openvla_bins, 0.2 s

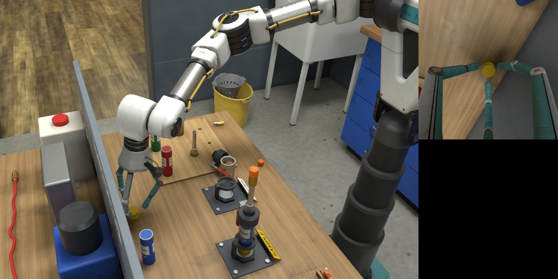R -204 180 1047, -14 82 55, -94 6 -33, 44, tips 0 -28 200, 25 14 199, -25 14 200. Base. Camera 804, 2 -80 -60

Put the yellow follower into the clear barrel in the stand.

127 134 132 128 128 128 65 128 128 128 128 128 128 128 128 128 128 128 128
